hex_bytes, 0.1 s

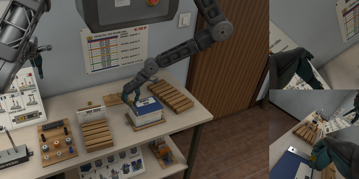R -17 802 930, -1 100 1, -96 0 -28, 22, tips 17 29 124, 24 65 125, 7 67 125, -11 43 56. L -463 620 955, 0 100 0, 39 0 -92, 96, tips 15 12 123, 21 -106 124, 4 -106 125, -13 -107 122. Base. Camera 915, 0 61 79, 100 0 0

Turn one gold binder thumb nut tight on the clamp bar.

7FA8008017F17FA5E6BAB800800800800800800800800800800800800800800800800800800000800800800800800800800800800800800800800800800
